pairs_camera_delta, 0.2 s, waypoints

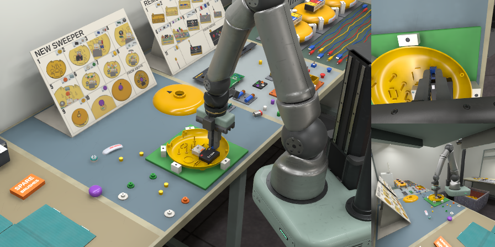R 88 62 1775, -1 81 58, 80 36 -49, 7. Base. Camera 1112, 0 -82 -58

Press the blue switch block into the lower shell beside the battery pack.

position x=-1 y=-1 z=+1 grip=+1 | base forward=+0 left=+0 turn_left=+0.0
